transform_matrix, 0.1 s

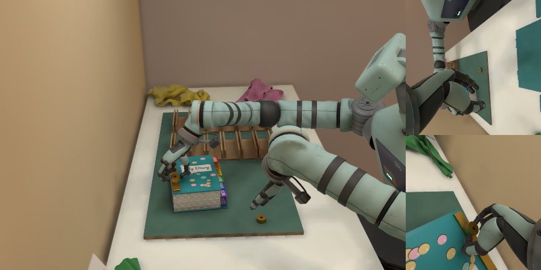R 730 -130 86, 0 0 -100, 96 28 0, 17, tips 14 18 91, 14 59 92, 5 37 54. L 567 184 202, 54 -15 -82, 56 79 22, 26, tips 13 -20 105, 20 -59 105, 6 -59 105. Base. Camera 778 1057 800, -10 -89 -44, -99 12 -3
right matrix: -0.278 0.961 -0.002 0.730 0.961 0.278 -0.003 -0.130 -0.003 -0.002 -1.000 0.086; gripper: 0.017; thumb: 0.014 0.018 0.091; index: 0.014 0.059 0.092; middle: 0.005 0.037 0.054
left matrix: -0.621 0.564 0.544 0.567 0.587 0.795 -0.155 0.184 -0.520 0.223 -0.825 0.202; gripper: 0.026; thumb: 0.013 -0.020 0.105; index: 0.020 -0.059 0.105; middle: 0.006 -0.059 0.105
base: 0.000 0.000 0.000

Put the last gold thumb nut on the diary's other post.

right matrix: -0.278 0.961 -0.001 0.730 0.961 0.278 -0.004 -0.131 -0.004 -0.002 -1.000 0.088; gripper: 0.024; thumb: 0.014 0.014 0.091; index: 0.014 0.064 0.091; middle: 0.005 0.036 0.059
left gripper: 0.027; middle: 0.005 -0.059 0.105
